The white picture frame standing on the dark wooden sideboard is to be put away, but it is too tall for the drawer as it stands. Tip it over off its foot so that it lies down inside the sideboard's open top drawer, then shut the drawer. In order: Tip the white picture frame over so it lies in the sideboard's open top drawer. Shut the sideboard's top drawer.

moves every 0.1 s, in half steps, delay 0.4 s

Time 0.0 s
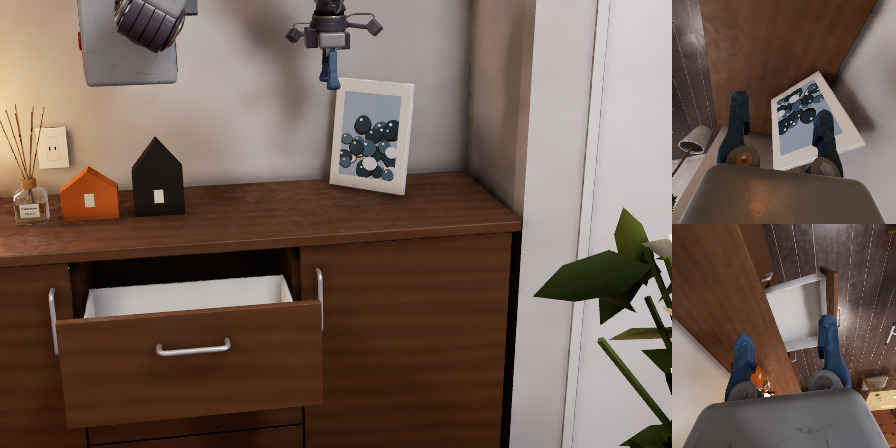C519 R496582684500600500519500402072e461492645 L494595765500600500481500598072e448498753

hold
L510498510500508500500
L525494527500520500500
L545490550497534500500
L561486568497546500500
L575486583497556500500
L585488593497564500500
L586492595497566500500
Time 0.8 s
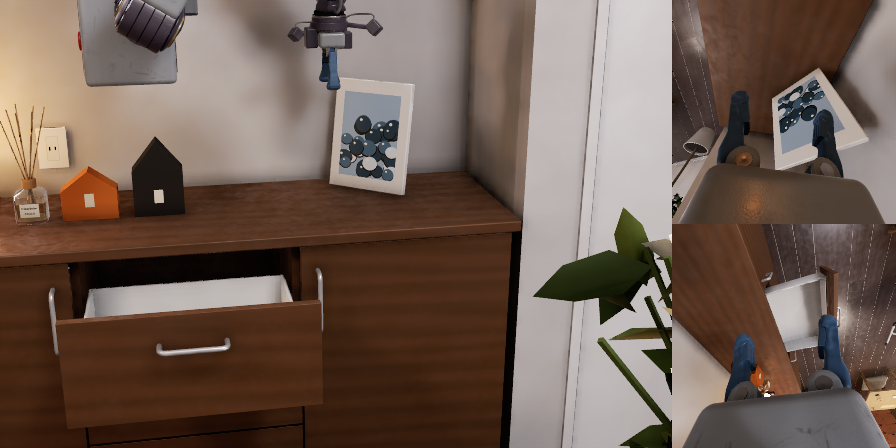C519 R496582684500600500519500402072e461492645 L496595767500600500486500599072e448498753

L580496590498562499500
L568498578498554499500
L555500566498544499500
L539500548498532499500
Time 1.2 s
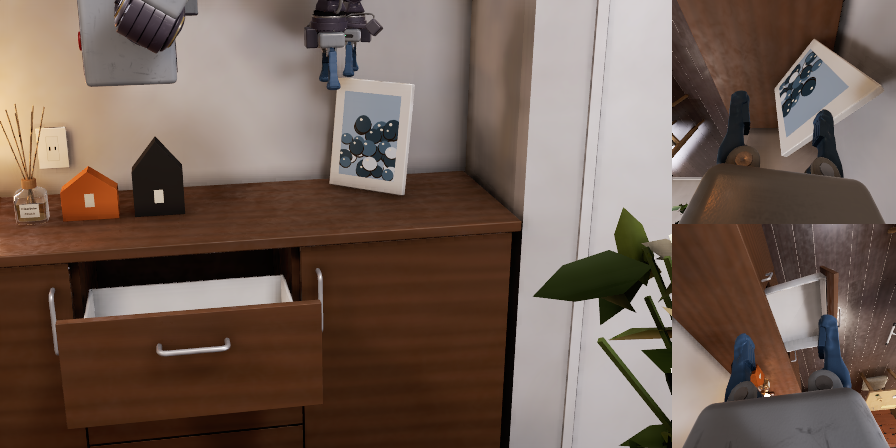C519 R496582684500600500519500402072e461492645 L507592779499600498516503599072e454506758

L524502528
hold
L505502504501502498500
L502500501
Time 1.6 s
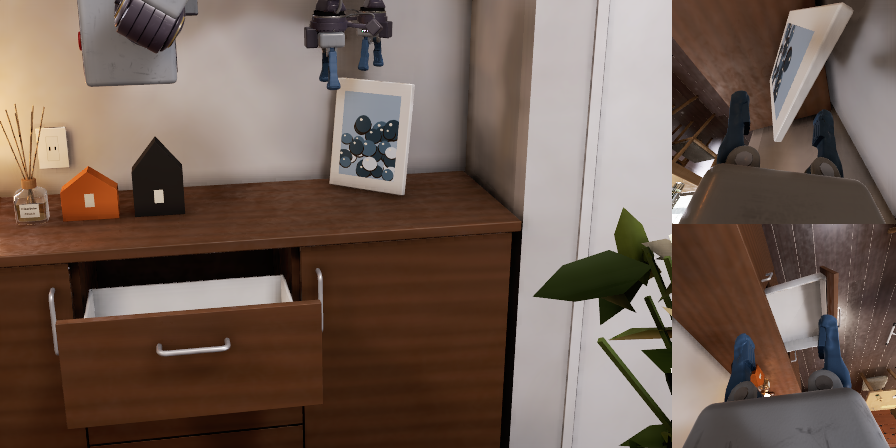C519 R496582684500600500519500402072e461492645 L518592791497600496544504590072e459521766

hold
hold
L500520500500500500482
L498542499500500500467
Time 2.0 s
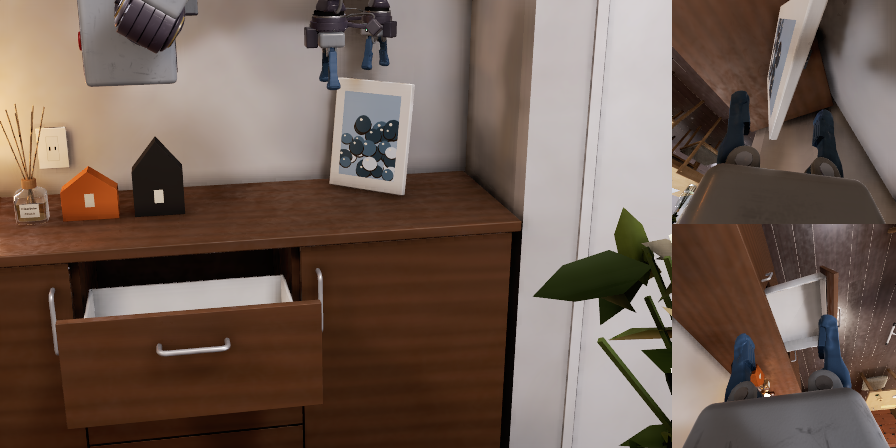C519 R496582684500600500519500402072e461492645 L520592794498600496549504587072e460528769

L498564499
L498572499501500498462
L498568499
L498558499
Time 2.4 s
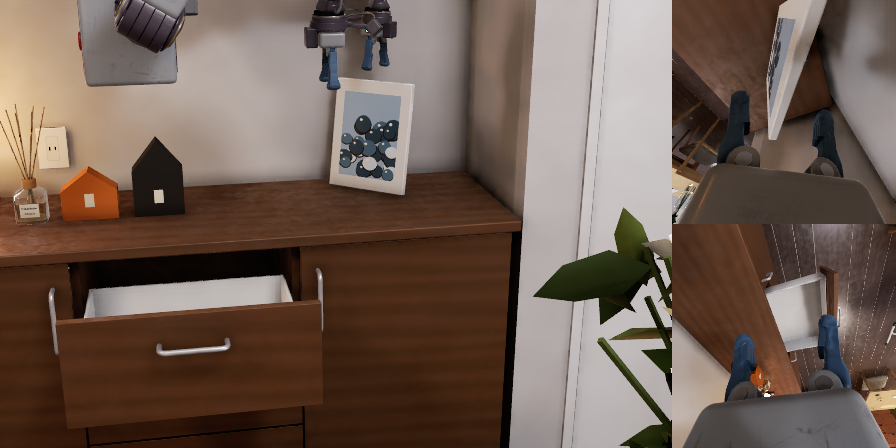C519 R496582684500600500519500402072e461492645 L520593794498600497549504587070e460528769

L498538499
hold
hold
L500502500500500500470
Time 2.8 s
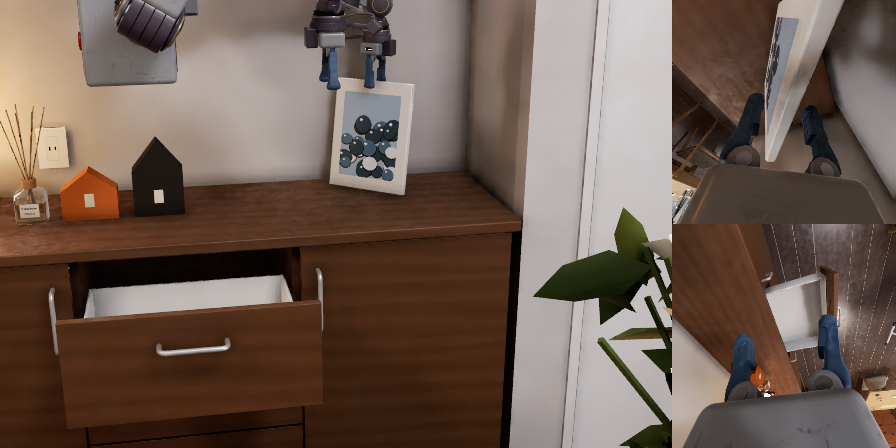C519 R496582684500600500519500402072e461492645 L520604794498600497549503587038e462533769

hold
hold
hold
hold
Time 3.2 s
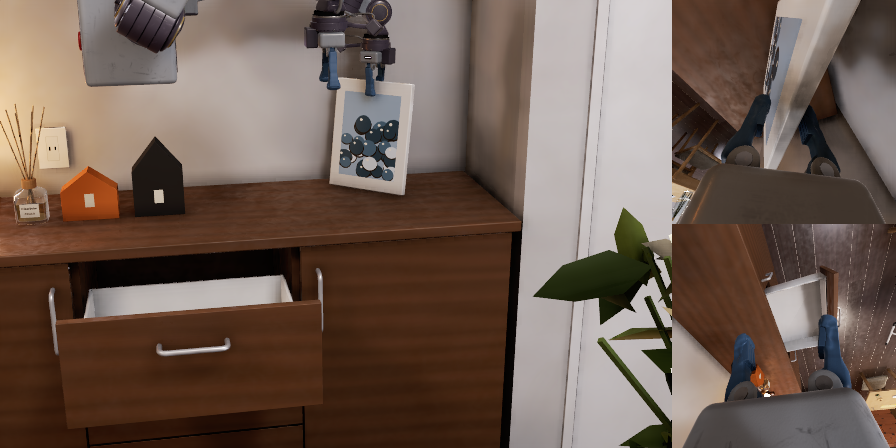C519 R496582684500600500519500402072e461492645 L520607793499600497549503587030e462536769

hold
hold
hold
L500482497500502500500
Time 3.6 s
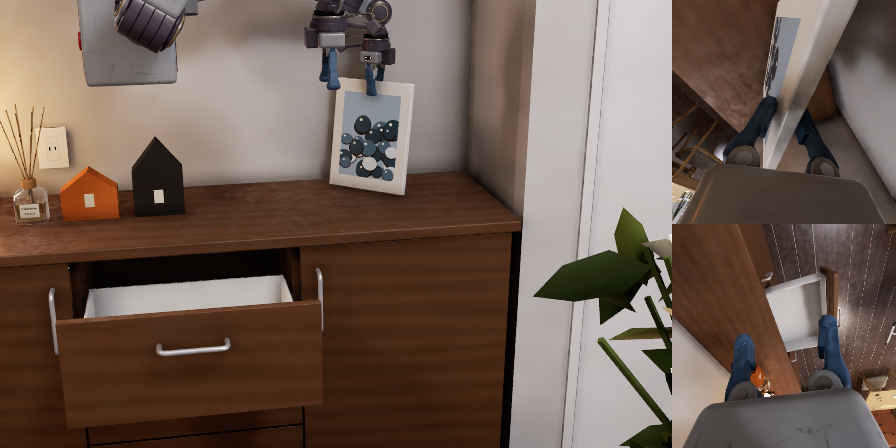C519 R496582684500600500519500402072e461492645 L520607793499600497549503587016e462536769

L498466493500506500500
L493450482500518497500
L485448471502532494500
L471454455502550491500
L462466445506560489500
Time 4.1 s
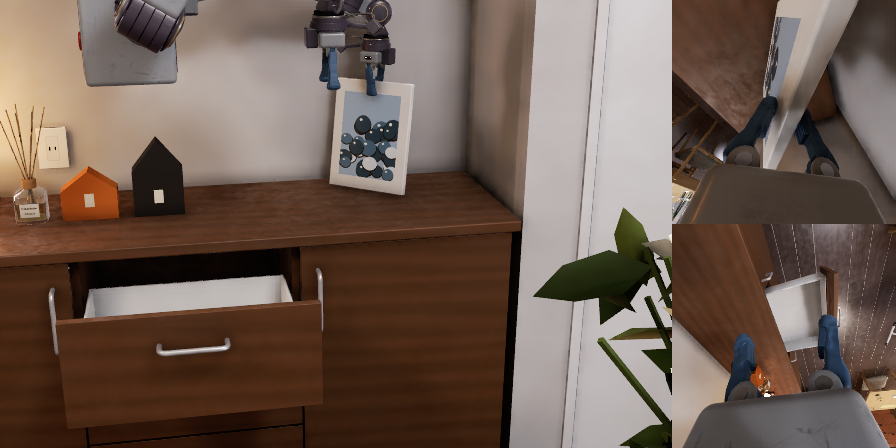C519 R496582684500600500519500402072e461492645 L520607793498600497549503587015e462536769

L454478439507568488500
L452486435507572488500
L450490434507574488500
L449492435507574488500
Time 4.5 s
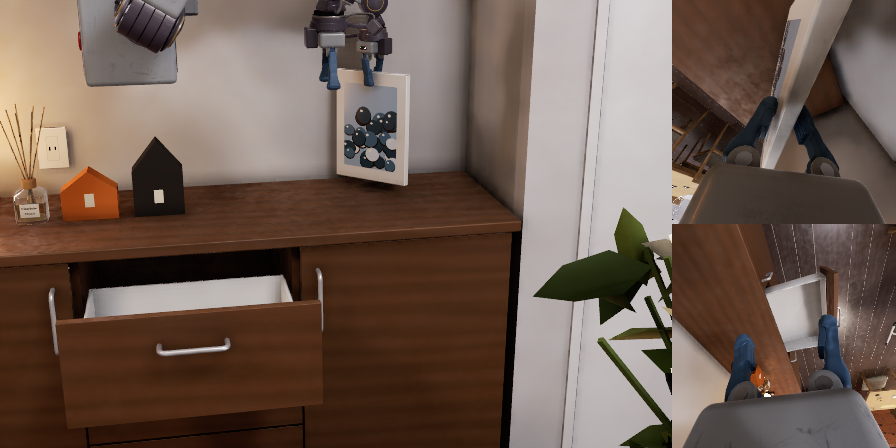C519 R496582684500600500519500402072e461492645 L518601789501600498561500579015e461524765

L446492436507572488500
L447494438507572488500e476458433
L445494447507568488500e470458457
L447494464507562488500e468458480
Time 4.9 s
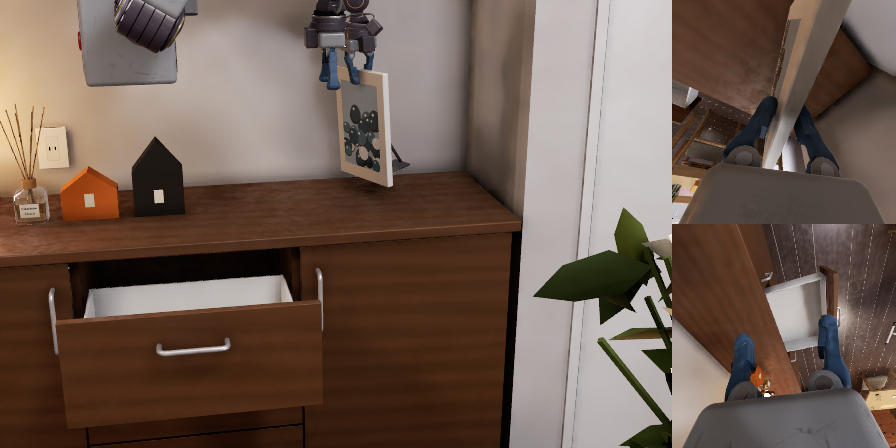C519 R496582684500600500519500402072e461492645 L511598779509600500586492550015e459512753

L453494492505550491500e475468503
L464496517503536492500e484482518
L479496524
L489498517501510498500
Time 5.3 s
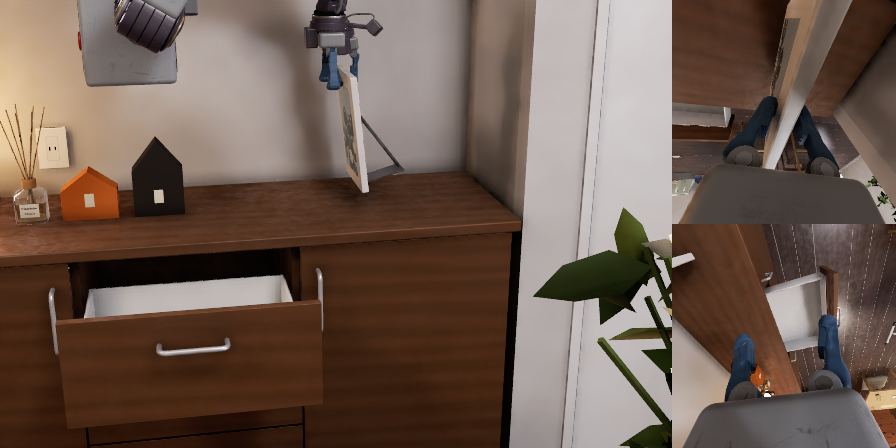C519 R496582684500600500519500402072e461492645 L502597770516599500598484513015e455505741

hold
hold
hold
hold
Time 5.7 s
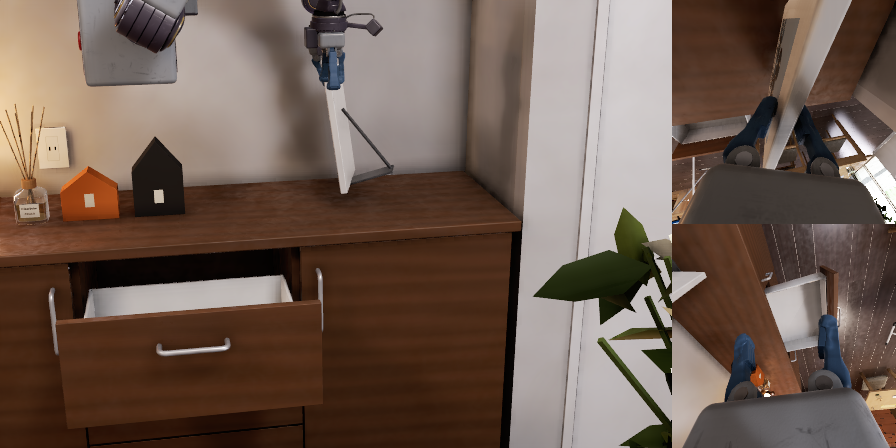C519 R496582684500600500519500402072e461492645 L496597770520598497597479490015e452501742

B499498501
B496494502
B493487505
B488479508
B484471511
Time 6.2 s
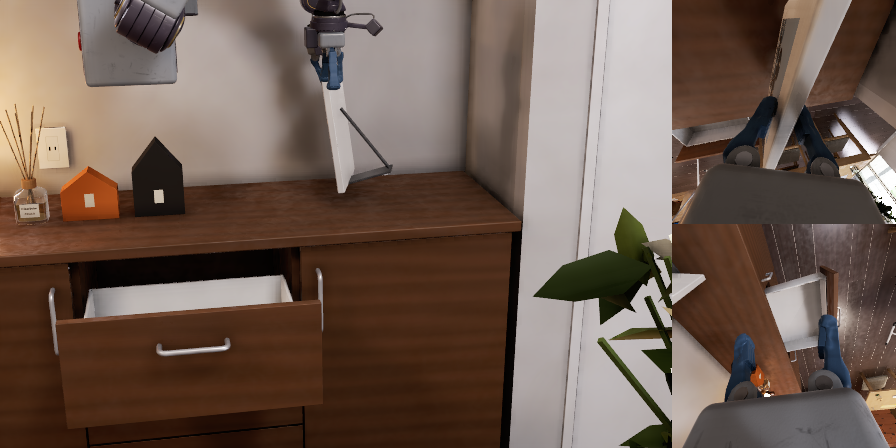C519 R496582684500600500519500402072e461492645 L495597771520598497597480488015e452501743

B481464514
B478458516
B474453518
B471448520
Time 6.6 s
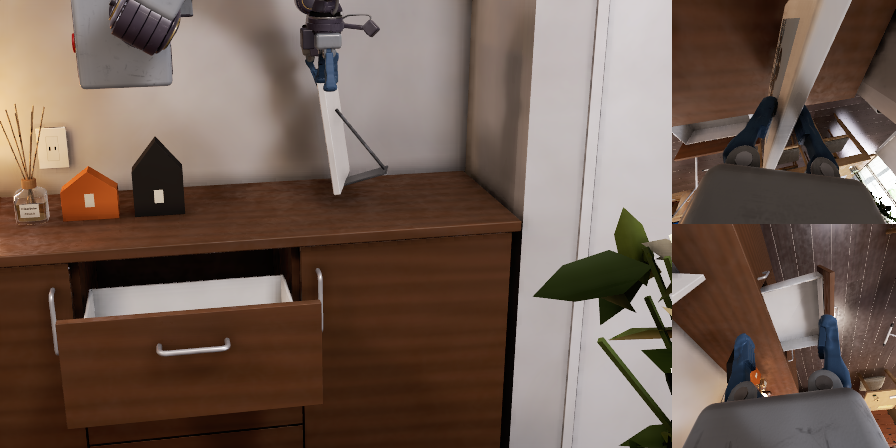C519 R494582679500600500521500402072e460492640 L492597766520598498597480490015e450501738

B469444522
B468440524
B467437525
B465435525
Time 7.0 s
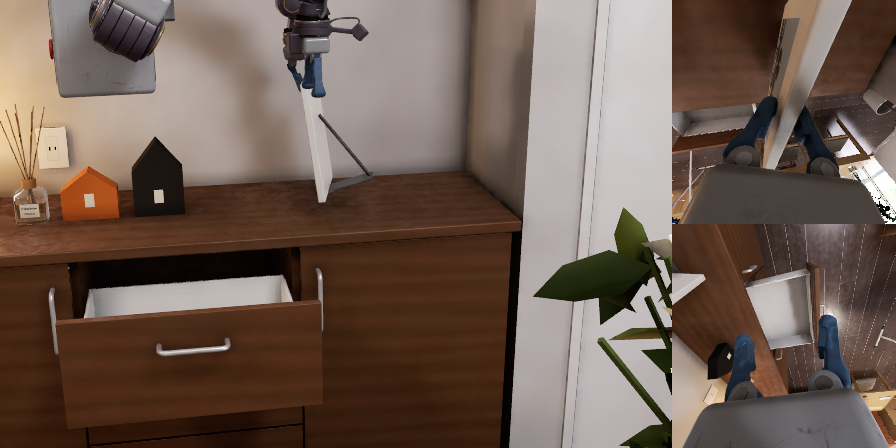C519 R488582664500600500525500403072e457492625 L482597750520598499598480494015e442501722

B464434525
B464433525
B465434526
B466436525
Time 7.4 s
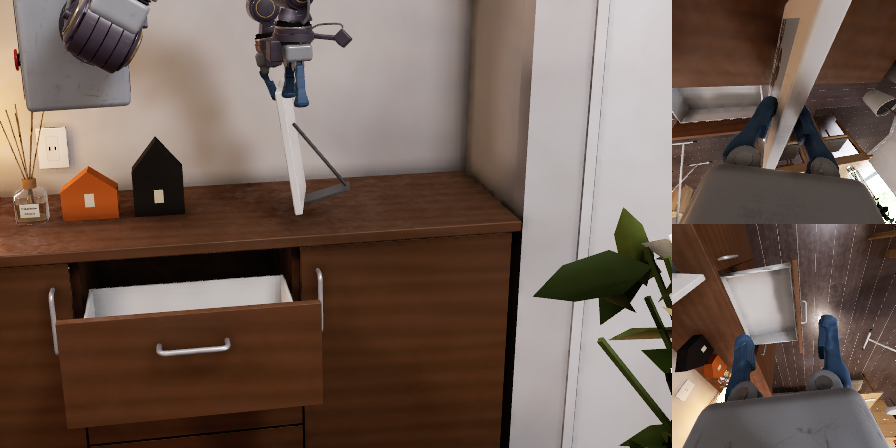C519 R481582643500600500532500405072e452492602 L469597728520598500598480501015e431501698

B467438524
B469441522
B471445521
B473451519
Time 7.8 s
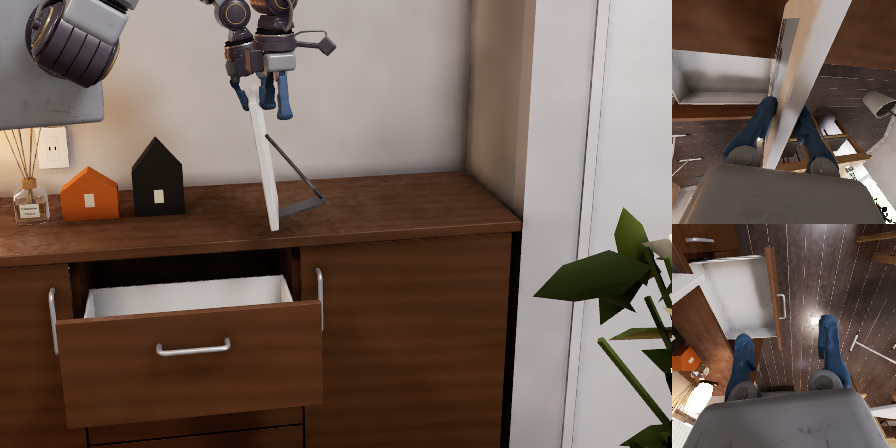C519 R475582619500600500539500408072e450492576 L457597703520598501598480508015e421501671

B475456518
B479462515
B483468513
B486475510
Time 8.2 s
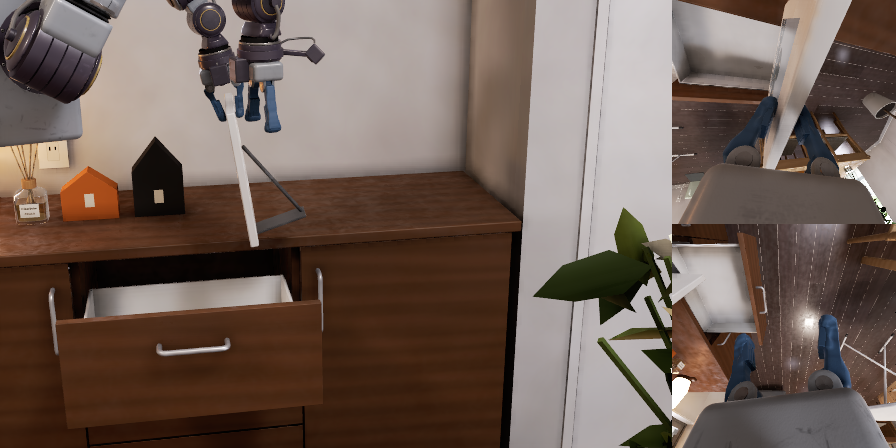C519 R472582597500600500545500410072e449492553 L448597681520598503597480514015e415501645

B490482507
B494490504
hold
hold
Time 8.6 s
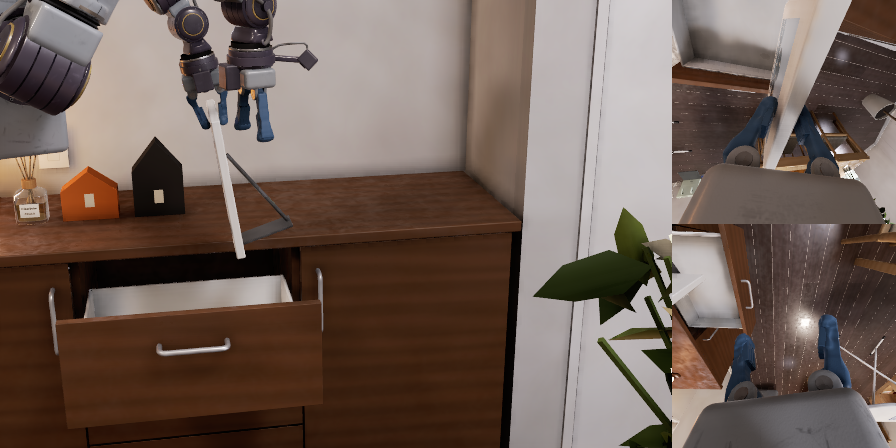C519 R470582584500600500548500412072e449492537 L443597666520598504596480518015e411501628

hold
hold
hold
hold
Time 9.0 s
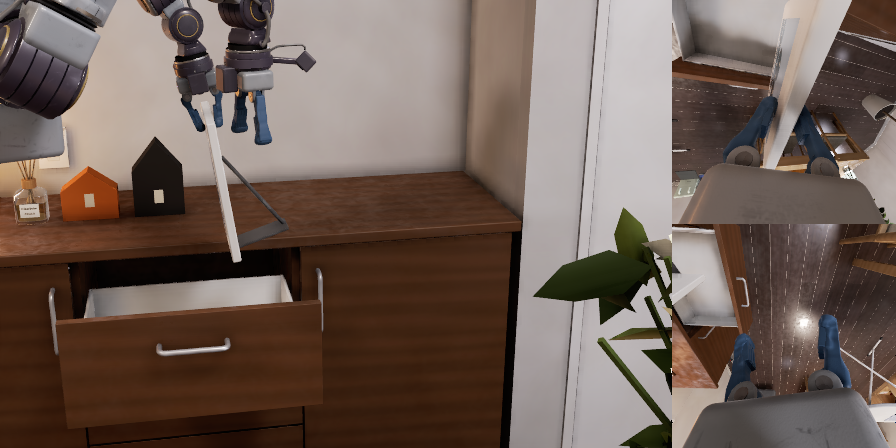C519 R469582581500600500549500413072e449492532 L442597663520598504596480519015e410501623

R500502500 L500500500
R500514500e500514500 L500512500e498514499
R500532500e500532500 L500530500e498532499
R500552500e502550501 L500548500e500550500
R500562500e503558502 L500560500e502558501
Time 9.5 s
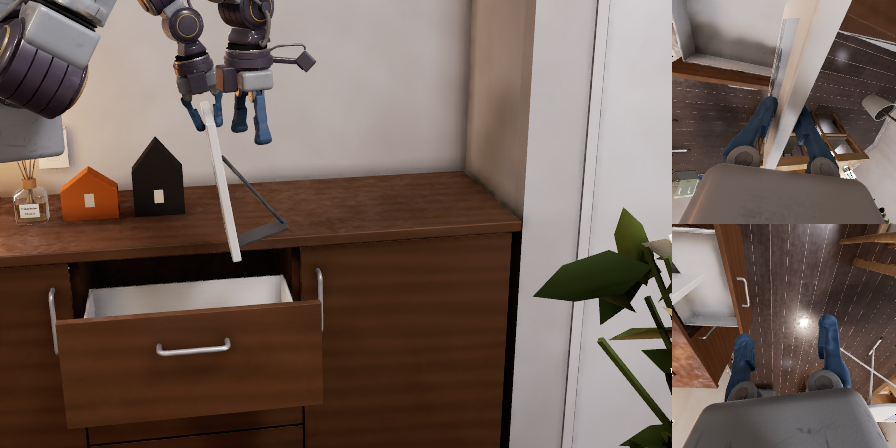C519 R469582581500600500549500413072e449492533 L442597663520598504596480519015e410501623

R500564500e503560502 L500560500e502558501
R502556501e500556500 L500552500e498554499
R500538500e497542498 L499534502e495540496
Le495522496
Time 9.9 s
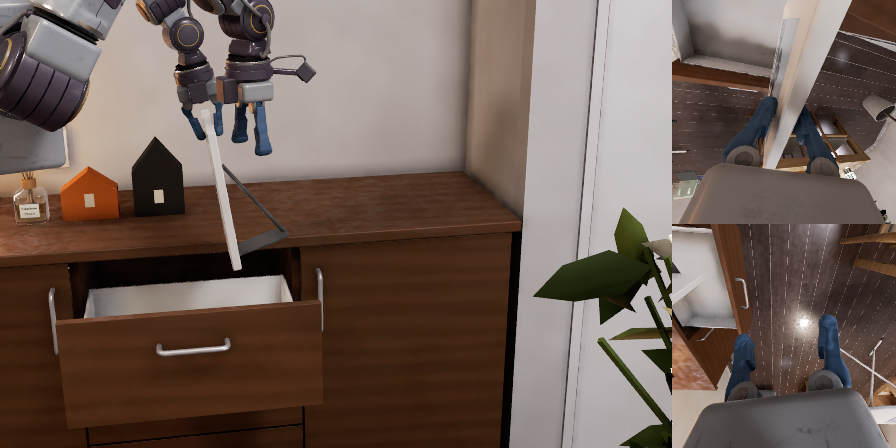C519 R469587581500600500549500413072e449496533 L442602663520598504596480519015e410505623

hold
L502498501
R502500501
hold
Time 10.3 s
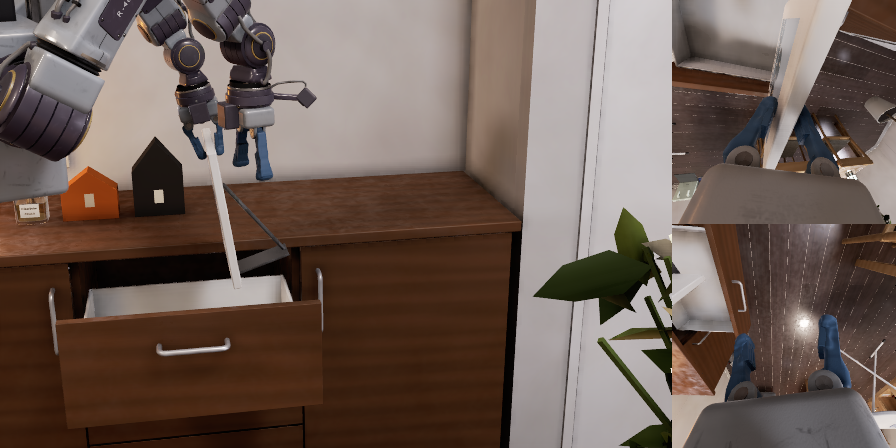C519 R469596581500600500549500413072e450504533 L442611663520598504596480519015e410514623

hold
L496520502
L494544505
L491572505
L491588505
L495604504
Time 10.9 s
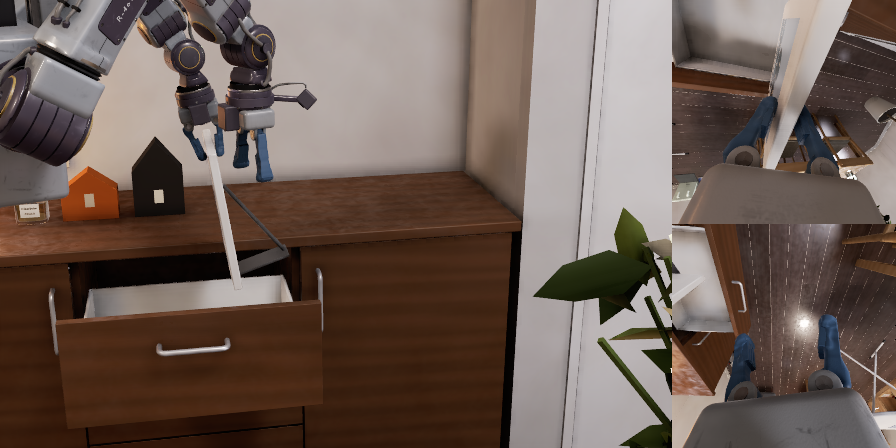C519 R470596581500600500549500413072e449506533 L442611663520598504596480519015e410515623

L497616500
L497624500
L498626499
L498622499
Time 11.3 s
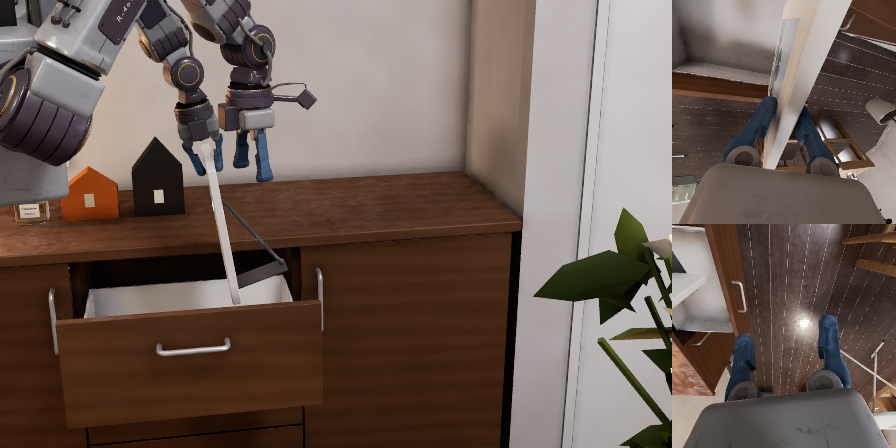C519 R470596581500600500549500413072e449506533 L441620664520598504596479519015e413520626

L500612500501500498500
L500596500
L500580500
L499560502
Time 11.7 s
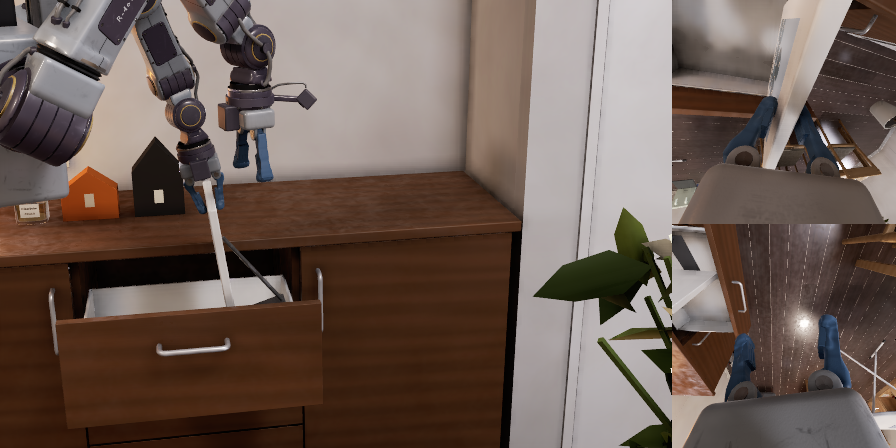C519 R470596581500600500549500413072e449506533 L440639664520598504596480519015e418534632

L496544499501500498505
L480530497502500494500
L458522493503500487500
L434518487503500480500
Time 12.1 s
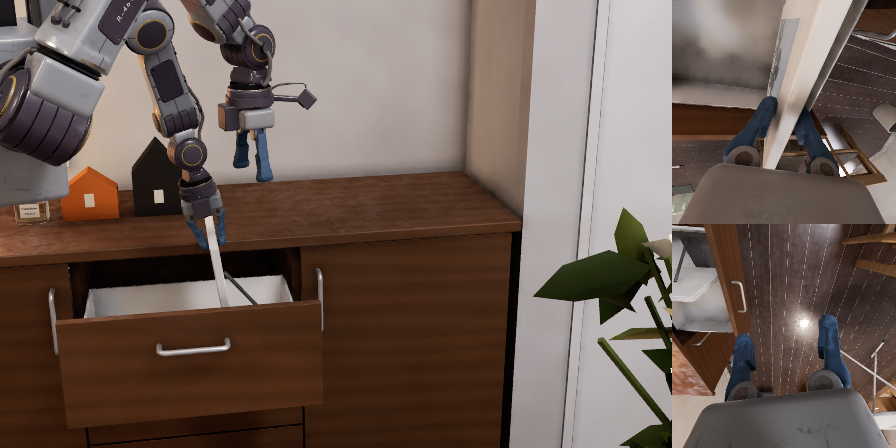C519 R470596581500600500549500413072e449506533 L440656664520598504596479519015e421548636

L418526485504500475500
L415534482505500471500
L421542484506500469506
R500500500 L443552489507500468500
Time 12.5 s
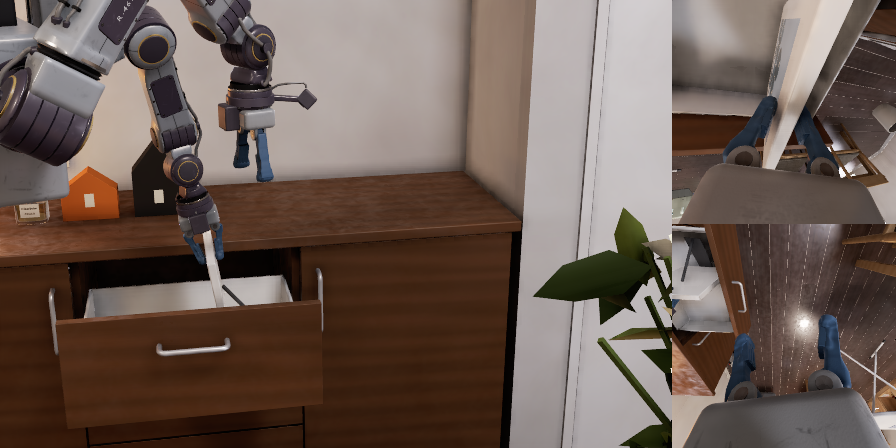C519 R470596581500600500549500413072e449506533 L438662663523597505595476519016e421553638

L468558493507498468514
L484562498506498466504
L491564498506500466512
L490566500506500466500
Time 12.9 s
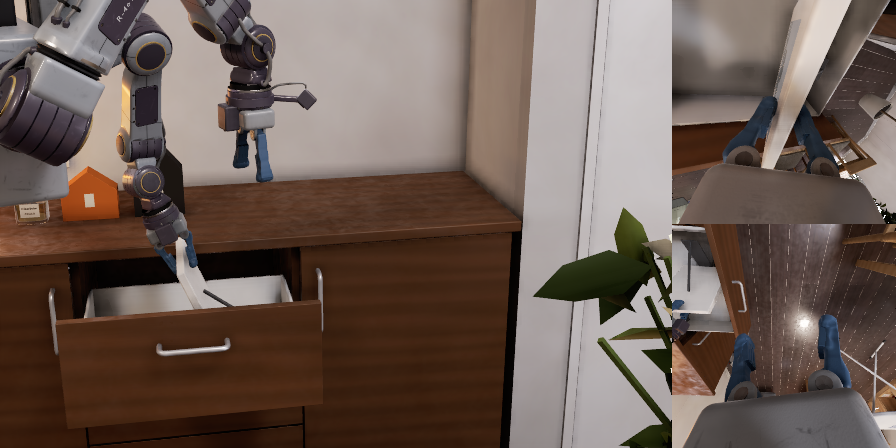C519 R469596581500600500549500413072e449506533 L426666661537593507591462518016e417558644

L487566500507500468521
L493570499505498474500
L497574500505500481515
L503576500
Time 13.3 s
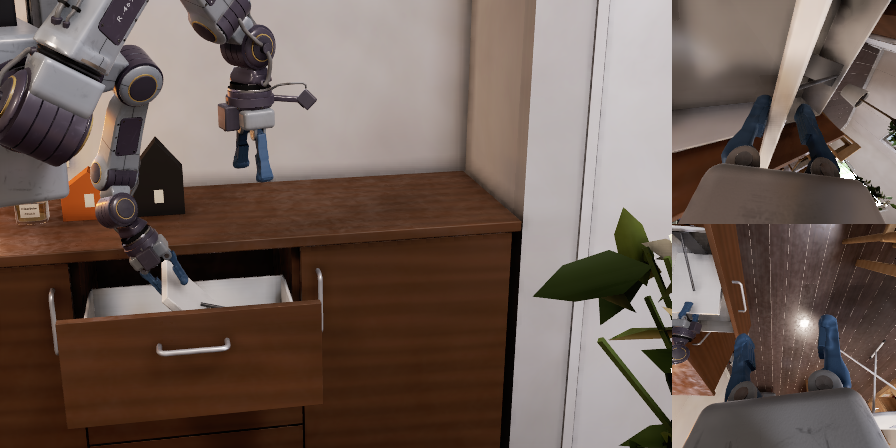C519 R470596581500600500549500413072e449506533 L422676660553584510583446516025e411573649

L506576499502500494505
L508572499
L509566502500498500500
L510562503499498504500
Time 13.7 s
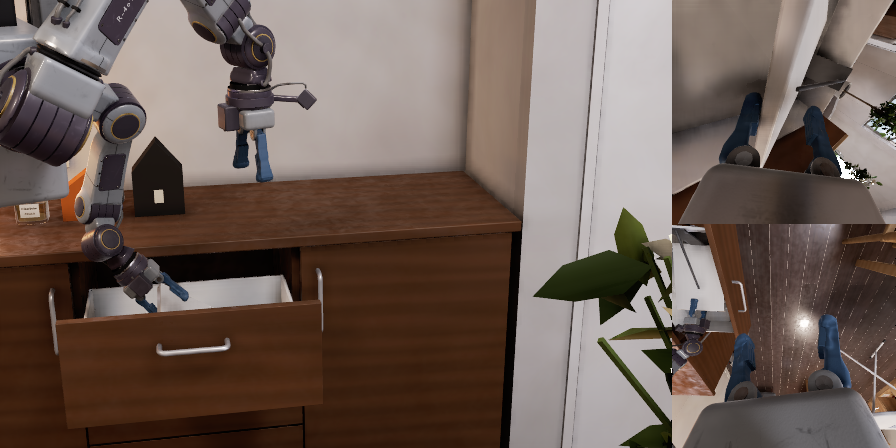C519 R469596581500600500549500413072e449506533 L420687660565575513574434515051e402589649

L510558503499500507500
L510554503500500510500
L508548503500500510500
L497540500498498509500
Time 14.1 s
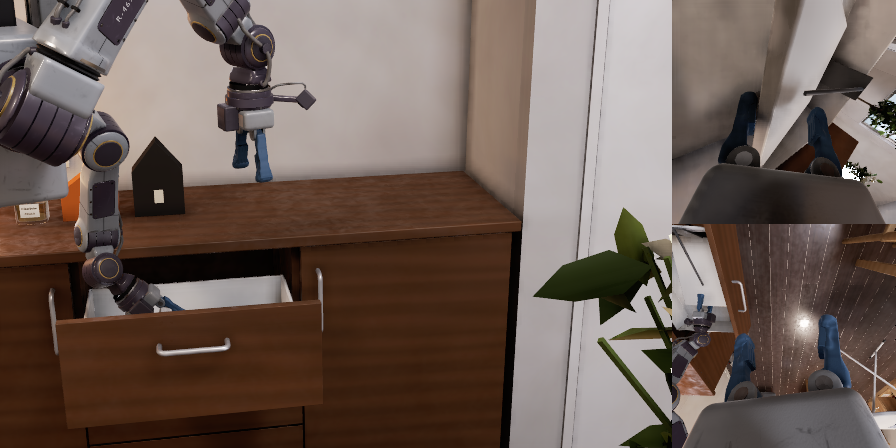C519 R469596581500600500549500413072e449506533 L421699660567573513572432514056e395600645

L487532497498498509500
L476520494499500512500
L466512494498500516500
L465504493497500518500
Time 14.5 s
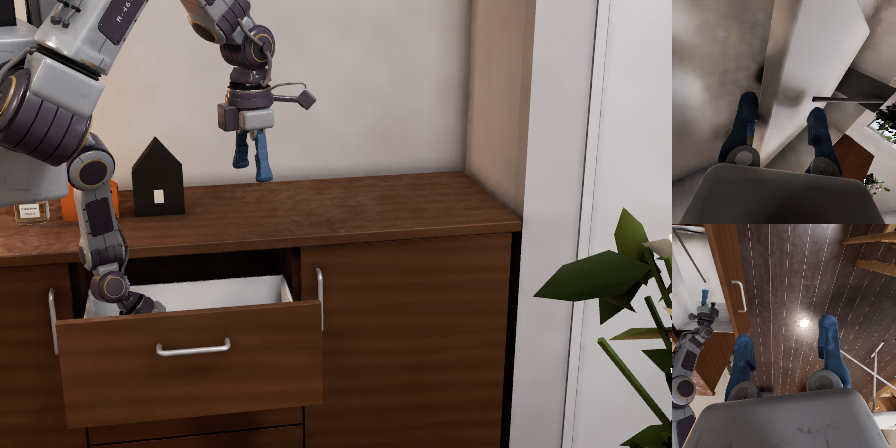C519 R469596581500600500549500413072e449506533 L422708660564576512575435514056e389607641

L470500497495500519500
L478500496496500515500e516482515
Le509488512
hold
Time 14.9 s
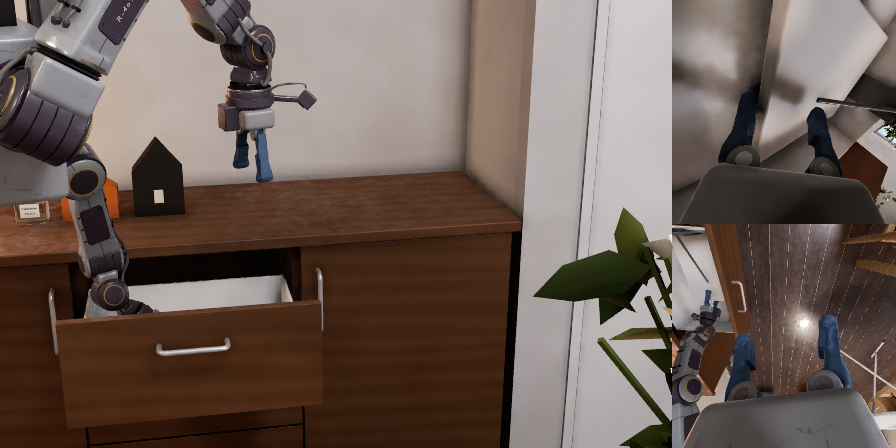C519 R469596581500600500549500413072e449506533 L419713659559580512578439515056e387610639

hold
hold
hold
L487480497
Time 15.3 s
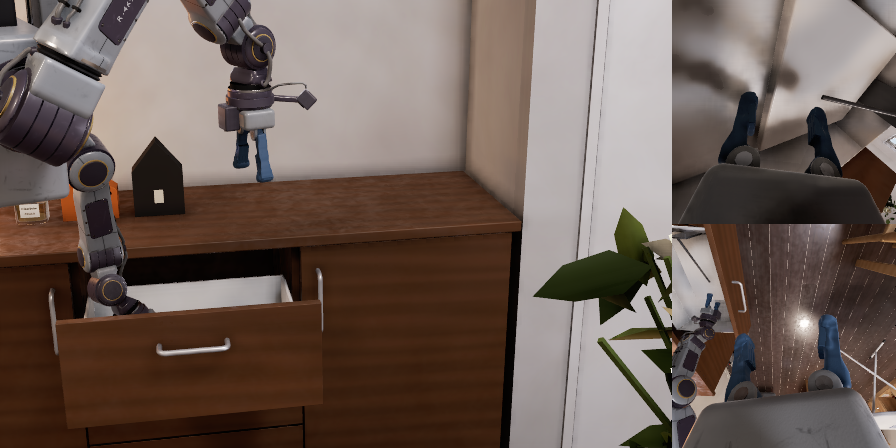C519 R470596581500600500549500413072e449506533 L415713659553584510583446517056e390607641

L475460496
L462436493
L459420491500500500491
L465402483
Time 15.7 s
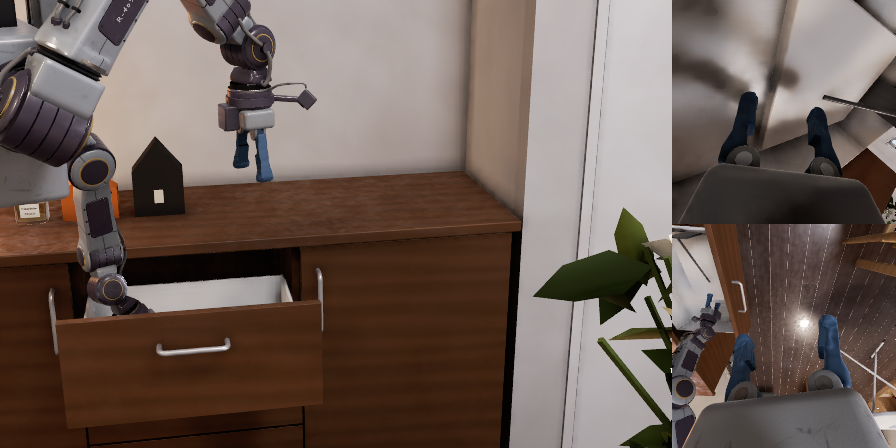C519 R470596581500600500549500413072e449506533 L415713659552585510583447517056e390607642

L479386478500498500481e554414529
L497374475501488498500e554404524
L511370473501478496482e550398521
L520376470502466491500
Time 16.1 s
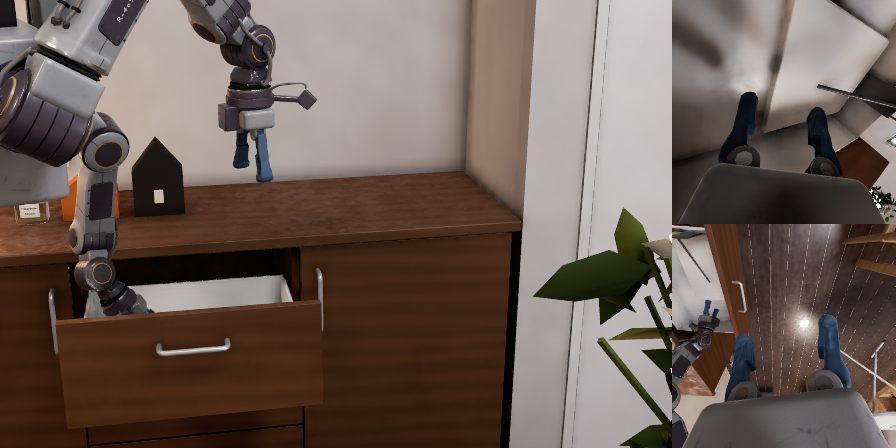C519 R470596581500600500549500413072e449506533 L409703657552585510583447516055e395600646

L524388468501458488487
L528402464501452488500
L531412456501450488486e498422526
L538424444501450488500e458438551
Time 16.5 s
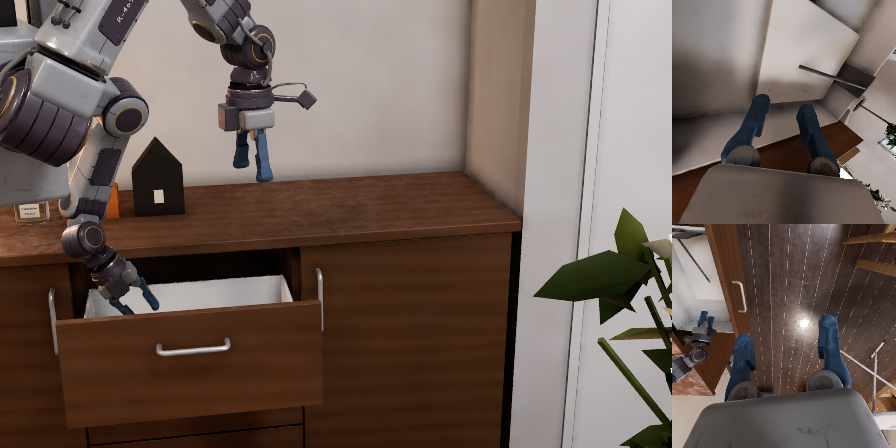C519 R470596581500600500549500413072e449506533 L408683653552584515581446522028e404585650

L545436429501450488486e395484580
L552450424501454486500e348546582
L555458432503458487500
L557468443504458488500
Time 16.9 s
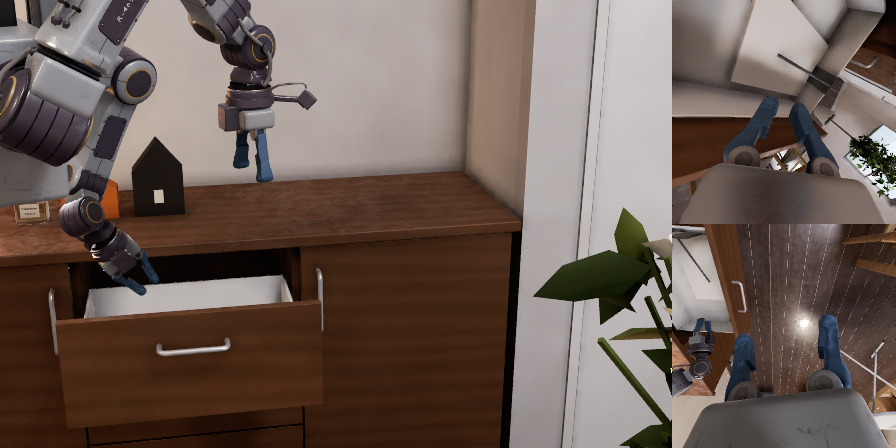C519 R470596581500600500549500413072e449506533 L412668648551581529570442541010e408571652

L556480444506454489500
L556490434506450489500
L557498423504450488500
L556504414501448488500
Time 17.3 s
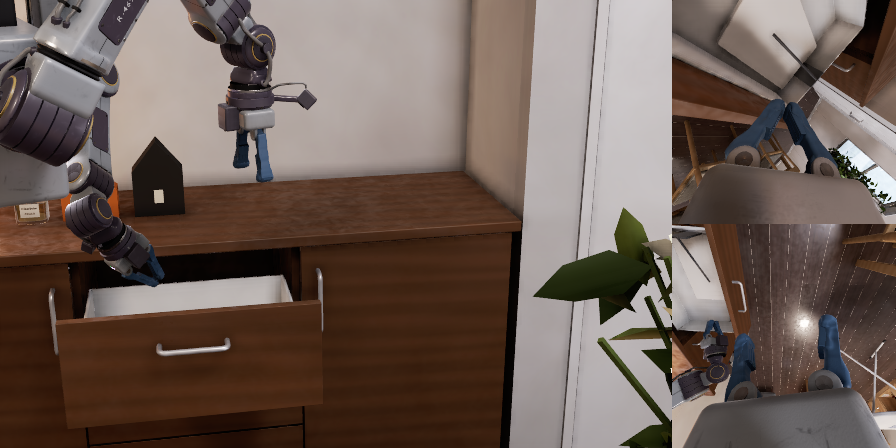C519 R469596581500600500549500413072e449506533 L420661635547578541554438556000e388575664

L554508410501448488500
L549526414501450488500
L542556423501452488500
L530586448502462491500
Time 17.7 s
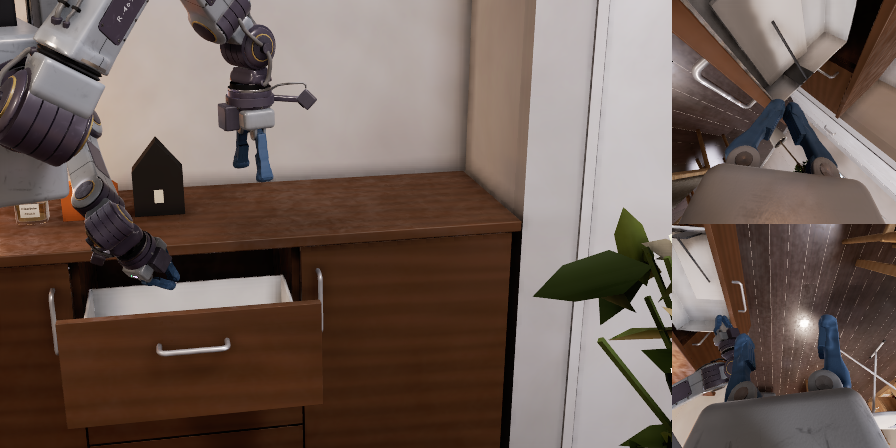C519 R470596581500600500549500413072e449506533 L429659626539574555535433566000e380595658

L515610481501474493500
L499602517
L489574550
L486542567
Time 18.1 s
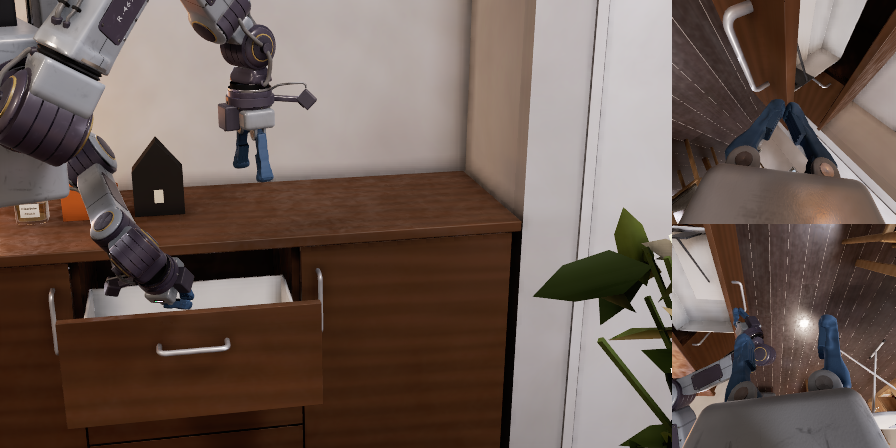C519 R470596581500600500549500413072e449506533 L436664613526571565512431571000e390607641

L485518575
L482506582
L479502595
L475500620
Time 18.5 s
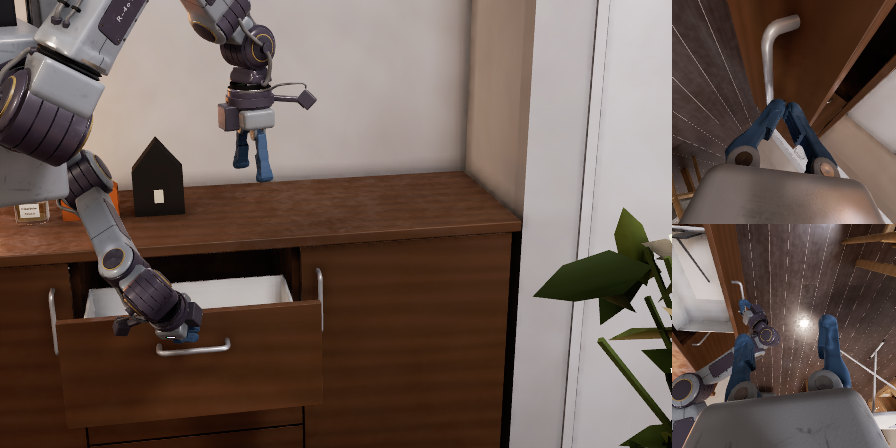C519 R469596581500600500549500413072e449506533 L437678616522570568504430571000e391612631

L472500640
L469500651
L468498652
L467498654
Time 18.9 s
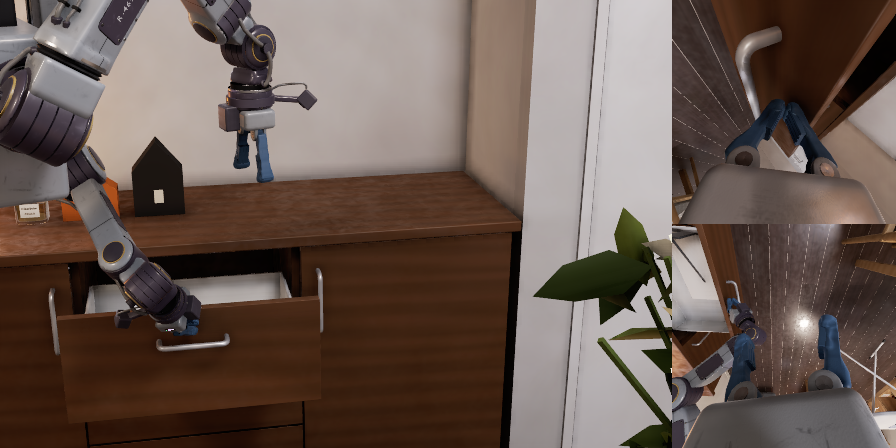C519 R470596580500600500549500413072e449506532 L435680628523571567504431572000e386610639

L467496654
L468496650
L469496641e452472529
L472496628
